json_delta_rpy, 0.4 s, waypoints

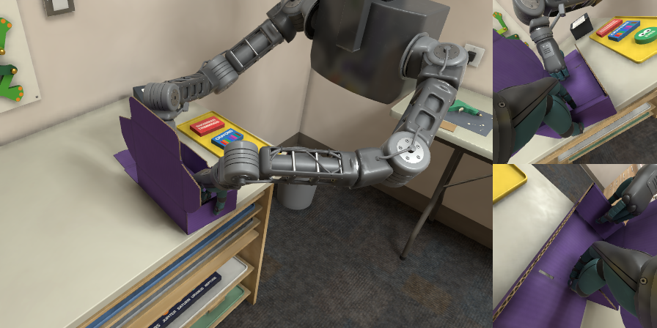R 641 -150 835, 19 -31 -93, 15 95 -29, 0, tips 17 39 122, 20 51 121, 4 51 121, -13 56 122. L 631 44 863, 1 3 -100, -9 100 2, 19, tips 15 -25 124, 15 -73 125, 7 -44 66, -10 -41 62. Base. Camera 1106 613 1577, -57 -55 -61, -73 67 8

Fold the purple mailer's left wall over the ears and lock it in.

{"right": {"position": {"x": -3.8, "y": -0.6, "z": -14.3}, "rotation": {"roll": -0.1, "pitch": 0.6, "yaw": 0.1}, "thumb": {"thumb_x": 2.5, "thumb_y": 28.0, "thumb_z": -13.9}, "index": {"index_x": 0.2, "index_y": -7.7, "index_z": -2.9}, "middle": {"middle_x": 0.0, "middle_y": 0.5, "middle_z": -0.1}, "ring": {"ring_x": 0.0, "ring_y": -0.1, "ring_z": 0.0}}, "left": {"position": {"x": -4.2, "y": 0.1, "z": -7.9}, "rotation": {"roll": 0.3, "pitch": 0.9, "yaw": -4.0}, "grip": 0.02, "thumb": {"thumb_x": 1.0, "thumb_y": -10.7, "thumb_z": -1.6}, "index": {"index_x": 1.1, "index_y": 8.0, "index_z": -1.0}, "middle": {"middle_x": -0.2, "middle_y": 0.2, "middle_z": 4.3}, "ring": {"ring_x": 0.0, "ring_y": -0.6, "ring_z": 0.6}}}
